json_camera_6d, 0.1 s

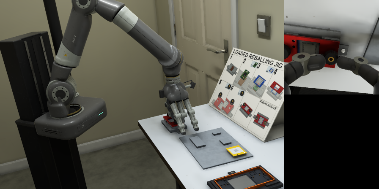R 149 110 1350, 13 93 36, 37 29 -88, 17, tips 0 -22 158, 30 108 170, 0 18 160, -30 111 168. Base. Camera 644, -13 -93 -35
{"arm": {"position": [0.149, 0.110, 1.350], "rotation": [0.921, -0.244, 0.303, 0.367, 0.288, -0.884], "gripper": 0.017, "thumb": [0.000, -0.022, 0.158], "index": [0.030, 0.108, 0.170], "middle": [0.000, 0.018, 0.160], "ring": [-0.030, 0.111, 0.168]}, "base": [0.000, 0.000, 0.000]}

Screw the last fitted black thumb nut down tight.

{"arm": {"position": [0.148, 0.110, 1.351], "rotation": [0.989, -0.092, -0.116, -0.074, 0.367, -0.927], "gripper": 0.002, "thumb": [0.000, -0.020, 0.157], "index": [0.030, 0.108, 0.170], "middle": [0.000, 0.014, 0.159], "ring": [-0.030, 0.111, 0.168]}, "base": [0.000, 0.000, 0.000]}
